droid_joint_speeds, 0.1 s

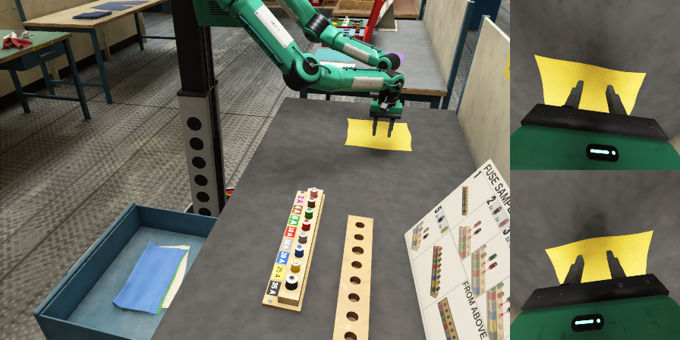R joints 42 7 -55 54 37 -79 -52, 642 -76 859, -1 0 -100, -100 3 1, 44. L joints 41 11 -53 57 38 -79 -59, 648 124 859, 0 0 -100, 100 -5 0, 44. Torso joints 886. Base. Camera 476 -1480 1555, -20 82 -54, 98 22 -3

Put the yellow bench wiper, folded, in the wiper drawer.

[0.01, -0.13, -0.01, -0.38, -0.02, 0.25, -0.13, 0.60, 0.01, -0.12, -0.01, -0.39, -0.01, 0.25, -0.14, 0.60, 0.000, 0.000, 0.000, 0.00]
